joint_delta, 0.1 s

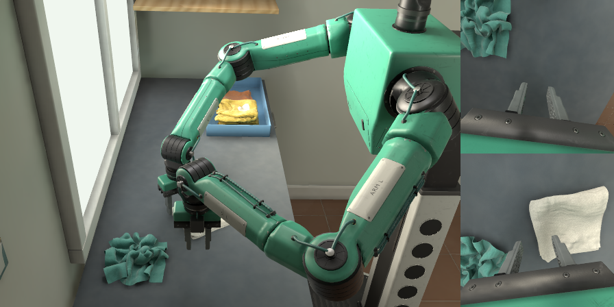R joints 74 8 -106 67 -99 68 -56, 630 10 850, 0 0 -100, -87 -49 0, 52. L joints 54 46 -66 101 66 -92 -40, 565 257 939, -1 1 -100, -100 0 1, 35. Torso joints 756. Base. Camera 542 1113 1782, -5 -83 -55, -100 3 3

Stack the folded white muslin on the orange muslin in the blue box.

R487490497477502497490500 B500500500
